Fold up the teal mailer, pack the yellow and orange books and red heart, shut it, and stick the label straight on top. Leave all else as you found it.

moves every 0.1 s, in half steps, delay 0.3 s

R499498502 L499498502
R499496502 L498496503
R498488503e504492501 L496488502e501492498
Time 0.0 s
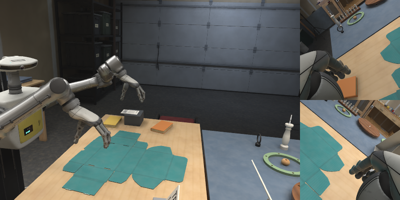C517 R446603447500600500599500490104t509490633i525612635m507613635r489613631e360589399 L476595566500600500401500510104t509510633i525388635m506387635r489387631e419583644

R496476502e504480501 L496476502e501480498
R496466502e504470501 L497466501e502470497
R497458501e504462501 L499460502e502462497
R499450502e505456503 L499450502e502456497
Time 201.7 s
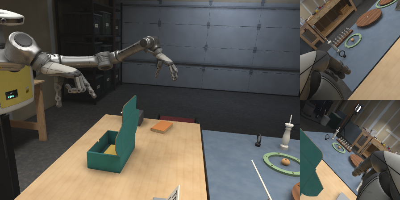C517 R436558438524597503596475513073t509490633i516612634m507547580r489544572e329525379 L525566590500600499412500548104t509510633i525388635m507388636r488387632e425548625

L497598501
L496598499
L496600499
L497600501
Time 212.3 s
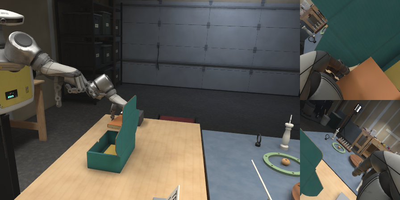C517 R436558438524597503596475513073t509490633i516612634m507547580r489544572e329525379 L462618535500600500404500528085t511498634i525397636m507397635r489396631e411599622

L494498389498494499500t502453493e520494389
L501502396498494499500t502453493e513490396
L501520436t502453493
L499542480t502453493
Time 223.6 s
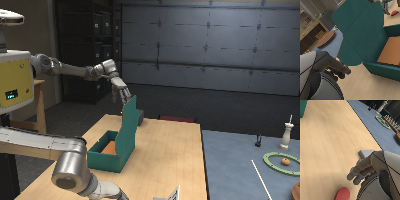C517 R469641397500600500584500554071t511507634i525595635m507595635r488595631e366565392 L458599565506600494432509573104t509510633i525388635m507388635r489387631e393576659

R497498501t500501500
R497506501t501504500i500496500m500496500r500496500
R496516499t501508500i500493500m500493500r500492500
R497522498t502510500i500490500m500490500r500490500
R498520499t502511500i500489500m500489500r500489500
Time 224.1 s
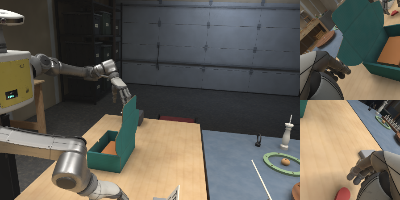C517 R469641397500600500584500554071t511507634i525595635m507595635r488595631e366565392 L458600565506600494432509573104t509510633i525388635m507388635r489387631e393576659

R497510501t502510500i500489500m500489500r500489500
Rt502510500i500489500m500489500r500489500
Rt501508500i500495500m500495500r500495500
Rt500507499i499496499m500499499r500497500
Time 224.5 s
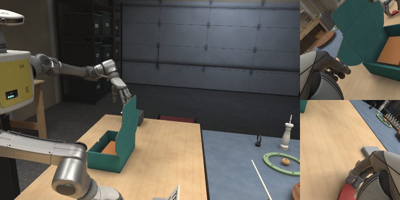C517 R469646397500600500584500554048t513519634i525583635m507583635r488583631e366568393 L458600564506600494432509573104t509510633i525388635m507388635r489387631e393576659

Rt502525494i498487497m500495498
R499498502t504540486i498478493m500489496
Rt505543483i498474492m500486495
Rt505544483i497471491m500483495r500499500
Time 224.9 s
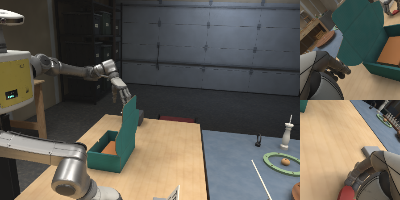C517 R469646397500600500584500554041t514521634i525579636m507579636r488575631e366568393 L458600565506600494432509573104t509510633i525388635m507388635r489387631e393576659

R497486501t505542483r500496500
R495474504t503536487i497475492m500485495e499482497
R486466525500504500500t502530490i498478494m500487496
R475462546500510500500t502530490
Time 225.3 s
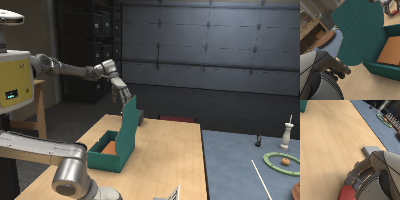C517 R469646397500600500584500554038t514524634i526579636m507579636r488574631e367568393 L458600564506600494432509573104t509510633i525388635m507388635r489387631e393576659

R462458566500514500500t503533489i496477494m500486496
R455452580500516500500t504538487i496475493m499485496
R454450589501516498500t504542484i496473492m499484495 L497498501
R457450591503516499500t505543482i496471490m500483494
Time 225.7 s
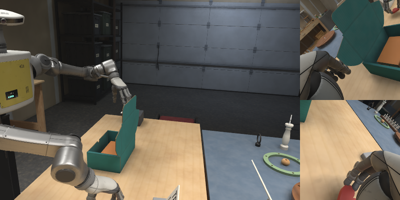C517 R465639403500600499587501550038t514524634i527578635m507579636r488571631e362562389 L458600564506600494432509573104t509510633i525388635m507388635r489387631e393576659

R459456593502518501500t505543482
R461460594502518501500t505543483i497472491
R463464598502518501500t505543483
R466468600502518501500t504542483
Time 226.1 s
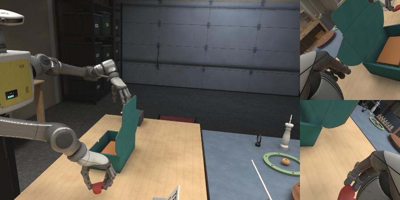C517 R456629422500600499592500539038t514524634i525578636m506578636r488571631e354553384 L458600565506600494432509573104t509510633i525388635m507388635r489387631e393576659

R476472603502518501500t504540485i496473492m500484495
R485478604502518501500t504538486i496475492m500485495e549522527
R495482607500516500500t503537487i496476493e564522537
R504486608500516500500t503536487m500486495e577526550
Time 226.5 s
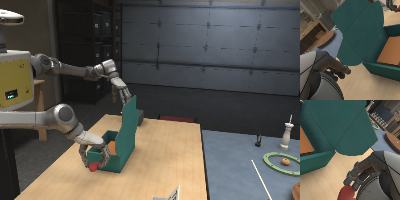C517 R449621443500600499597500526038t514524634i527578636m507578636r488571631e353554383 L458600564506600494432509573104t509510633i525388635m507388635r489387631e393576659

R513492609500516500500t503535488i496477493e582526558
R519492607500516500500t503535488
R520494606500516500500t503535488
R521494607500516500500t503536488i497476493
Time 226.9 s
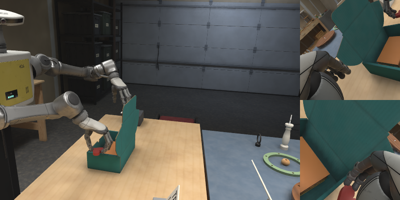C517 R449618465500600500599500514038t514524634i526578636m507579636r488571631e365559391 L458600565506600494432509573104t509510633i525388635m507388635r489387631e394577659

R522496605500514500500t503537487
R522500598499514497500t503537487e567516589
R513522561t503536487e538520558
R503546521t503536487e510530525
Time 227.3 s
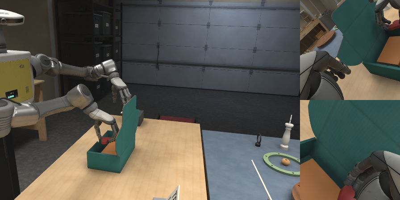C517 R454617488499600500600501502038t514524634i526578636m506578636r488571631e383564406 L458600565506600494432509573104t509510633i525388635m507388635r489387631e394576659

R497562498t503536487
R496560495t502529491i497480494m500488496
R495546497502500501500t502528492i497481495
R498528499t502527493m500489497
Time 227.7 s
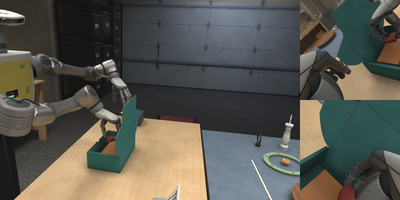C517 R457624499500600499600500496038t514524634i526578636m506578636r488571631e392569419 L458600565506600494432509573104t509510633i525388635m507388635r489387631e394577659

R498520499t502528492
R497518498t503530491m500489497
R497510498t503532491i497480495 L497498498
Rt503532490m500488496
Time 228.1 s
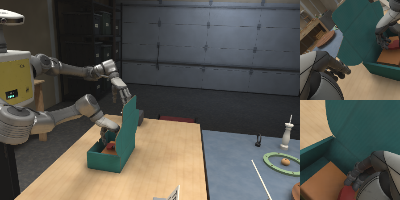C517 R457633499499600500600501496039t514523634i526578636m506578636r488571631e390575420 L458600565506600494432509573104t509510633i525388635m507388635r489387631e393576659

Rt503532490i497479494
Rt503532490
Rt503532490
Rt503532490
R498498496t503532490
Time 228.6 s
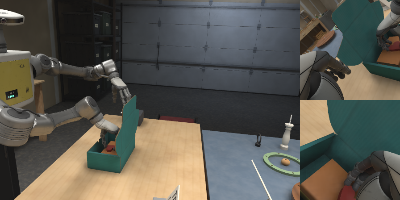C517 R456635499500600500600500496039t514523634i526578636m506578636r488571631e390577420 L458600565506600494432509573104t509510633i525388635m507388635r489387631e393576659

Rt503532490
Rt503532490
Rt503532490
Rt503532490
Rt503532490
Rt501517497i498489498m500494499
Rt500501500i500499500m500499500
Rt500499500i500501500m500501500r500501500
hold
R498500499t500500499i500501500m500501500r500502500
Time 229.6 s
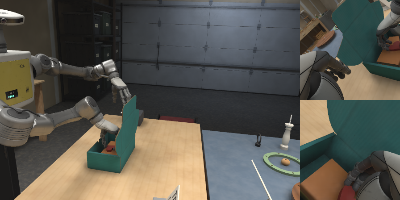C517 R457635499500600500600500496039t514523634i526578636m506578636r488571631e389577420 L458600565506600494432509573104t509510633i525388635m507388635r489387631e393576659

Ri500501500m500501500r500502500
Rt499496500i500505500m500505500r500506500
Rt499493500i499508499m500509499r500512500
R497498498t498490500i499510499m500510499r500514500
